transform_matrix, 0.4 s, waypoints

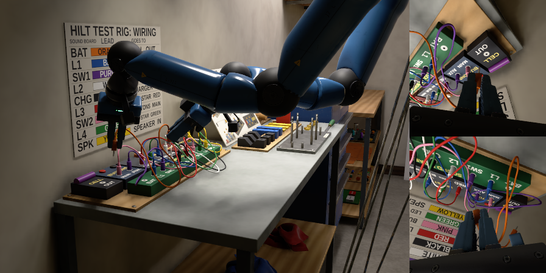R 573 128 1002, 75 -2 -66, -32 86 -39, 11. L 665 252 1000, 37 -27 -89, 79 60 15, 11. Base. Camera 43 1092 1236, 41 -89 -22, -91 -42 -1
right matrix: -0.578 -0.318 0.752 0.573 -0.502 0.865 -0.020 0.128 -0.644 -0.389 -0.659 1.002; gripper: 0.011
left matrix: -0.488 0.789 0.373 0.665 0.756 0.596 -0.273 0.252 -0.437 0.148 -0.887 1.000; gripper: 0.011
base: 0.000 0.000 0.000

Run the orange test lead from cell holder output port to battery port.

right matrix: -0.675 -0.244 0.697 0.606 -0.257 0.962 0.088 0.179 -0.692 -0.120 -0.712 0.965; gripper: 0.000
left matrix: -0.519 0.734 0.438 0.698 0.608 0.678 -0.414 0.253 -0.601 0.052 -0.798 0.959; gripper: 0.000
